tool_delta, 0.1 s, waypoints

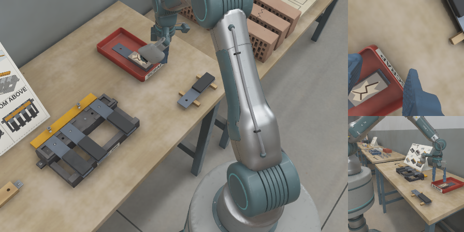R 24 994 917, -1 100 0, 2 0 -100, 57. Base. Camera 1093, 5 83 56, 100 -6 0

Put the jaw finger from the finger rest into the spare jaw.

R605557500499501431500 B500500500
